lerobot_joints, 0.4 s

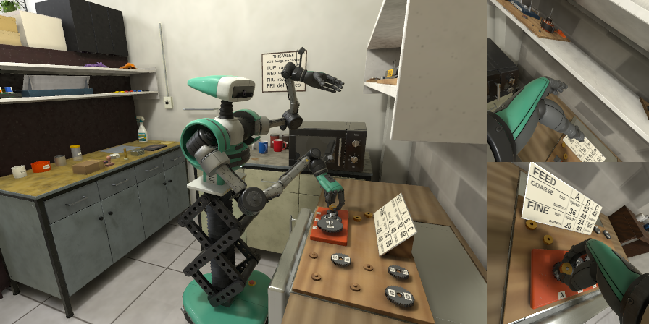R joints 48 9 -49 97 0 -111 73, 523 -37 922, 0 -1 -100, 85 -52 0, 19, tips 16 30 124, 24 63 125, 6 65 125, -10 43 56, -22 42 51. L joints 93 50 -28 121 53 -107 120, 470 212 1399, 73 -55 -41, -59 -81 4, 96, tips 15 12 123, 21 -106 124, 4 -106 125, -13 -107 122, -28 -104 102. Torso joints 273. Base. Camera 592 -1080 1409, -39 88 -28, 92 40 -3
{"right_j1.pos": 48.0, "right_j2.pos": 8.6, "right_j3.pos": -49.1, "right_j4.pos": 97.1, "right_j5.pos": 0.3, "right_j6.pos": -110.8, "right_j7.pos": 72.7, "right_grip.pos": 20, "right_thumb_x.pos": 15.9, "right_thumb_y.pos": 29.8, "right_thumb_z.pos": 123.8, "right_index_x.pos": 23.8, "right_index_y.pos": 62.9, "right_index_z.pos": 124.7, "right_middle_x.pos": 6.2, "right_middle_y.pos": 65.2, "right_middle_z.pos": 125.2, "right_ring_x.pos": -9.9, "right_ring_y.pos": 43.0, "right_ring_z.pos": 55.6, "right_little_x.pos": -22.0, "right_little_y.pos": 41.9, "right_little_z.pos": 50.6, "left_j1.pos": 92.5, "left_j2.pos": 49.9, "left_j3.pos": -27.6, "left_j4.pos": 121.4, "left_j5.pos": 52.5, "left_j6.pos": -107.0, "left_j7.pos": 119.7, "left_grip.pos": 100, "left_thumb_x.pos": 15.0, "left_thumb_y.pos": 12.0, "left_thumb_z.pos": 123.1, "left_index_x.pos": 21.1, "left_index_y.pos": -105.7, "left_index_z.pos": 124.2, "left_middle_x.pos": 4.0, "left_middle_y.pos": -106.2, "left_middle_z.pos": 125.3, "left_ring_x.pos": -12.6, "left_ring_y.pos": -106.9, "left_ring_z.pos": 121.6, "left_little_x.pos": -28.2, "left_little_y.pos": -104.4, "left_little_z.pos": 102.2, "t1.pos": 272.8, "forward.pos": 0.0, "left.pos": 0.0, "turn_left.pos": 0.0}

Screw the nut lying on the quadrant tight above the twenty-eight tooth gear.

{"right_j1.pos": 40.7, "right_j2.pos": -7.9, "right_j3.pos": -35.9, "right_j4.pos": 89.0, "right_j5.pos": -25.4, "right_j6.pos": -115.8, "right_j7.pos": 71.2, "right_grip.pos": 3, "right_thumb_x.pos": 18.8, "right_thumb_y.pos": 68.7, "right_thumb_z.pos": 104.9, "right_index_x.pos": 20.4, "right_index_y.pos": 44.7, "right_index_z.pos": 117.7, "right_middle_x.pos": 5.0, "right_middle_y.pos": 43.9, "right_middle_z.pos": 114.1, "right_ring_x.pos": -10.0, "right_ring_y.pos": 43.3, "right_ring_z.pos": 55.5, "right_little_x.pos": -21.3, "right_little_y.pos": 41.1, "right_little_z.pos": 51.2, "left_j1.pos": 92.6, "left_j2.pos": 49.8, "left_j3.pos": -27.6, "left_j4.pos": 121.4, "left_j5.pos": 52.5, "left_j6.pos": -107.1, "left_j7.pos": 119.7, "left_grip.pos": 100, "left_thumb_x.pos": 15.0, "left_thumb_y.pos": 12.0, "left_thumb_z.pos": 123.1, "left_index_x.pos": 21.1, "left_index_y.pos": -105.7, "left_index_z.pos": 124.2, "left_middle_x.pos": 4.0, "left_middle_y.pos": -106.2, "left_middle_z.pos": 125.3, "left_ring_x.pos": -12.6, "left_ring_y.pos": -106.9, "left_ring_z.pos": 121.6, "left_little_x.pos": -28.2, "left_little_y.pos": -104.4, "left_little_z.pos": 102.2, "t1.pos": 272.5, "forward.pos": 0.0, "left.pos": -0.1, "turn_left.pos": 0.0}
